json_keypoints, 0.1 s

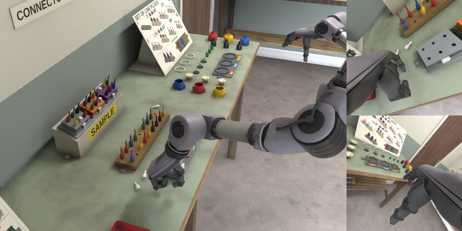R 514 -233 142, 23 0 -97, 97 -10 23, 96, tips 15 -12 123, 26 105 124, 5 106 125, -16 106 122, -40 102 103. L 327 624 25, -28 -9 -96, -75 -61 28, 11, tips 16 -28 108, 23 -65 109, 5 -44 74, -11 -40 66, -27 -38 60. Base. Camera -255 1095 786, 64 -53 -56, -64 -77 0
{"right": {"points": [486.3, -233.1, 258.5, 457.6, -227.3, 128.4, 570.0, -238.4, 154.8], "thumb": [15.0, -12.1, 123.1], "index": [25.9, 105.4, 124.4], "middle": [5.0, 106.3, 125.3], "ring": [-16.1, 106.2, 121.7], "little": [-39.7, 102.0, 103.2]}, "left": {"points": [360.1, 635.0, 139.8, 314.8, 614.9, 29.4, 338.2, 633.8, 20.8], "thumb": [15.7, -28.2, 108.2], "index": [22.6, -65.3, 109.5], "middle": [5.0, -43.6, 74.3], "ring": [-11.3, -40.0, 66.2], "little": [-27.0, -37.5, 59.6]}, "base": [0.0, 0.0, 0.000]}

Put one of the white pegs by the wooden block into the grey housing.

{"right": {"points": [486.4, -233.0, 258.5, 457.6, -227.2, 128.5, 570.0, -238.3, 154.9]}, "left": {"points": [358.1, 653.3, 142.1, 332.7, 626.1, 27.0, 352.0, 650.0, 21.3], "thumb": [15.4, -28.2, 108.6], "index": [22.5, -65.4, 109.5], "middle": [5.0, -43.7, 74.7], "ring": [-11.3, -40.0, 66.5], "little": [-27.0, -37.5, 60.3]}}
